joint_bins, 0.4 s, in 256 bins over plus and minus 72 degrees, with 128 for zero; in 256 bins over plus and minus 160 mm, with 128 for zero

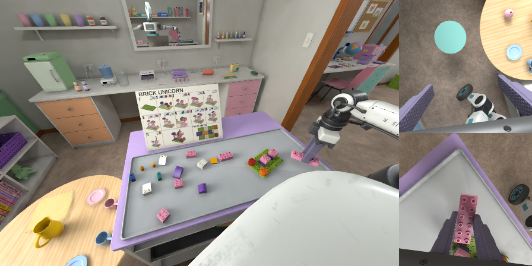R joints 99 124 -100 101 -96 88 -44, 165 -641 80, 0 0 -100, -38 93 0, 31. L joints -50 69 73 121 -91 114 -111, 255 500 179, 0 0 -100, 84 -55 0, 128. Torso joints 333. Base. Head -37 40. Camera 137 -51 531, 61 -46 -65, -60 -80 0

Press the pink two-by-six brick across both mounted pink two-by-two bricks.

126 119 133 136 130 131 97 0 128 128 128 128 128 128 128 255 128 128 128 128 128 128
